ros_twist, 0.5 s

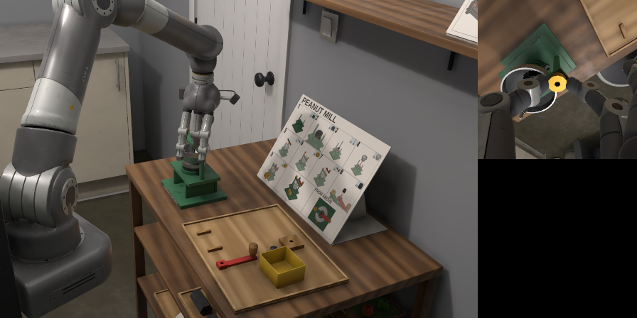R 632 159 197, -2 0 -100, -87 -48 2, 21, tips 0 -23 175, 30 95 176, 0 21 177, -30 98 175. Camera -350 -863 855, 67 60 -45, 68 -73 4

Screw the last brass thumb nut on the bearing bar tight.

twist: {linear: {x: 0.001, y: -0.001, z: 0.001}, angular: {x: -0.01, y: 0.00, z: -1.10}}
gripper: {position: 0.029}
thumb: {thumb_x: 0.000, thumb_y: -0.028, thumb_z: 0.008}
index: {index_x: 0.000, index_y: 0.000, index_z: 0.000}
middle: {middle_x: 0.000, middle_y: 0.042, middle_z: 0.013}
ring: {ring_x: 0.000, ring_y: 0.002, ring_z: 0.000}
